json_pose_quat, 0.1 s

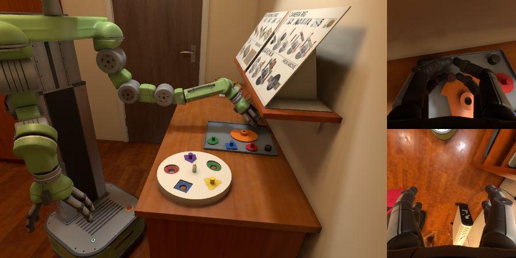R 417 -322 26, 0 0 -100, 70 71 0, 126, tips 18 -74 147, 18 74 147, -18 74 147, -18 -74 147. L 724 543 81, 74 19 -64, 24 -97 0, 0, tips 18 9 143, 18 -5 142, -18 -15 145, -18 16 146. Base. Camera 946 -510 551, -44 77 -46, 86 51 3
{"right": {"position": [0.417, -0.322, 0.026], "rotation": [0.001, 0.379, 0.925, -0.001], "gripper": 0.126, "thumb": [0.018, -0.074, 0.147], "index": [0.018, 0.074, 0.147], "middle": [-0.018, 0.074, 0.147], "ring": [-0.018, -0.074, 0.147]}, "left": {"position": [0.724, 0.543, 0.081], "rotation": [0.053, -0.899, -0.111, -0.420], "gripper": 0.000, "thumb": [0.018, 0.009, 0.143], "index": [0.018, -0.005, 0.142], "middle": [-0.018, -0.015, 0.145], "ring": [-0.018, 0.016, 0.146]}, "base": [0.000, 0.000, 0.000]}

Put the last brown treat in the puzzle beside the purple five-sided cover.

{"right": {"rotation": [0.001, 0.379, 0.925, 0.000]}, "left": {"position": [0.726, 0.491, 0.087], "rotation": [0.036, -0.903, -0.075, -0.421], "thumb": [0.018, 0.007, 0.142], "index": [0.018, -0.003, 0.140], "middle": [-0.018, -0.003, 0.141], "ring": [-0.018, 0.003, 0.141]}}
